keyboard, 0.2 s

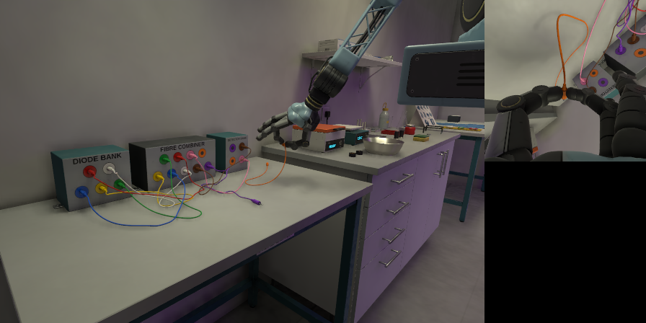R 155 189 1067, -45 81 37, -88 -46 -7, 4, tips 0 -16 158, 30 94 177, 0 11 161, -30 94 177. Camera 330, 0 24 97, 100 -2 0

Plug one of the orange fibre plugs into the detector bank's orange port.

> a7 f1 s3 q4 j2 x4
